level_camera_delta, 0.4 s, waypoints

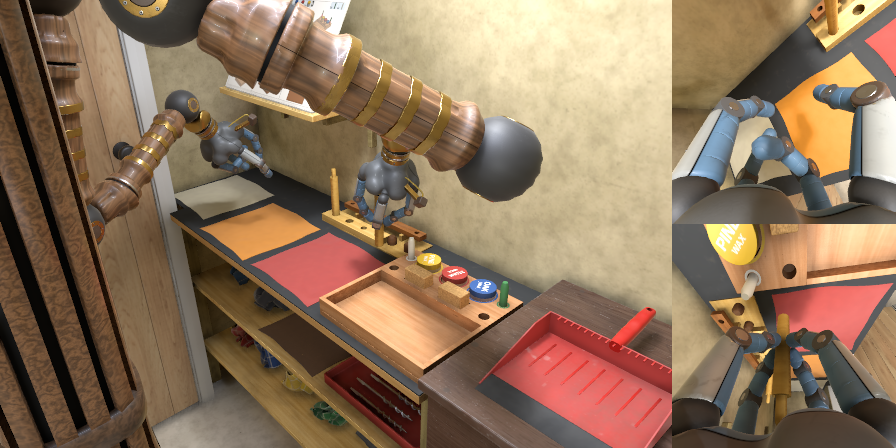R 71 585 1167, -17 94 31, -95 -24 19, 17, tips 0 -20 178, 17 0 179, 0 17 178, -20 0 178. L -267 559 1465, 44 76 47, 74 -1 -68, 77, tips 0 67 179, 32 0 179, 0 -30 179, 26 0 114. Base. Camera 1531, -2 46 89, 100 5 0

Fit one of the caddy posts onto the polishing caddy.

R523502446499500500486t500513492i478499487m500480488r521500487 L500500500500500500501t500500500i500500500m500499500r500500500 B500500500
